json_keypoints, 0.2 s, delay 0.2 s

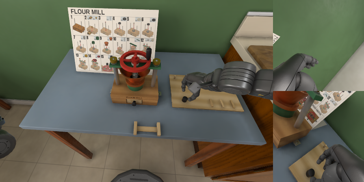R 471 -186 855, 0 0 -100, 94 33 0, 22, tips 15 21 124, 16 73 126, 7 43 74, -10 40 66, -21 39 59. L 308 441 1122, 0 0 100, -97 -26 0, 96, tips 15 11 123, 21 -104 125, 4 -105 125, -12 -105 122, -28 -103 103. Base. Head 4 45. Camera 131 6 1292, 62 4 -79, 6 -100 -1
{"right": {"points": [470.7, -186.2, 974.7, 451.6, -192.7, 854.6, 490.8, -178.8, 854.8], "thumb": [15.3, 21.3, 124.1], "index": [15.6, 72.6, 125.7], "middle": [6.6, 43.2, 74.0], "ring": [-9.6, 40.5, 65.9], "little": [-21.1, 39.0, 59.4]}, "left": {"points": [308.2, 440.7, 1002.3, 252.2, 425.8, 1122.3, 364.2, 456.0, 1122.2], "thumb": [15.0, 10.8, 123.5], "index": [20.6, -103.8, 124.6], "middle": [3.6, -104.6, 124.8], "ring": [-12.1, -105.0, 121.7], "little": [-28.1, -103.1, 103.0]}, "base": [0.0, 0.0, 0.000], "head": [0.062, 0.785]}

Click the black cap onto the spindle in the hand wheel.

{"right": {"points": [470.3, -186.2, 962.6, 454.8, -191.3, 842.5, 486.7, -180.0, 842.7], "thumb": [15.3, 25.3, 123.6], "index": [15.6, 67.1, 124.2], "middle": [6.6, 43.2, 73.0], "ring": [-9.7, 40.8, 65.3], "little": [-20.8, 39.0, 59.5]}, "left": {"points": [308.1, 440.5, 1002.3, 252.1, 425.6, 1122.4, 364.1, 455.8, 1122.3], "thumb": [15.3, 10.6, 123.5], "index": [20.9, -104.2, 124.3], "middle": [3.6, -105.2, 125.0], "little": [-28.0, -102.9, 103.7]}, "base": [0.2, 0.0, 0.000]}
